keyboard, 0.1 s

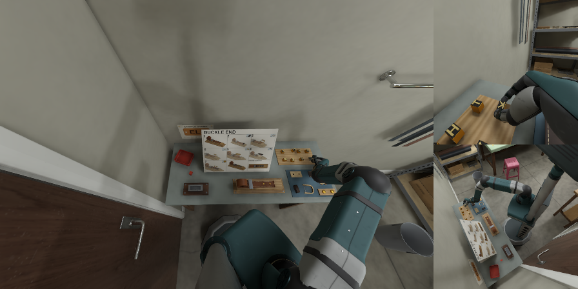R 635 870 397, -6 73 68, 100 0 9, 9, tips 16 30 124, 15 63 126, 6 44 69. Base. Head 55 60. Camera 904, 0 87 50, 100 0 0

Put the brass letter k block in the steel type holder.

> r6 x9
